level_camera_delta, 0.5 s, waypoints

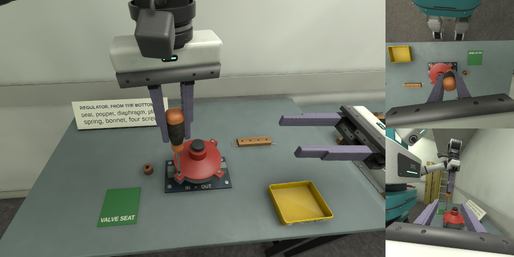R 201 249 224, -100 0 0, 0 0 100, 71. L -32 236 218, 0 100 0, -98 0 -21, 29. Base. Head 0 46. Camera 489, 0 72 70, 100 0 0

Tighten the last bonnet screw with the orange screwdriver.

R500500500500499498500 L498499501500366499471 B500500500 E499500
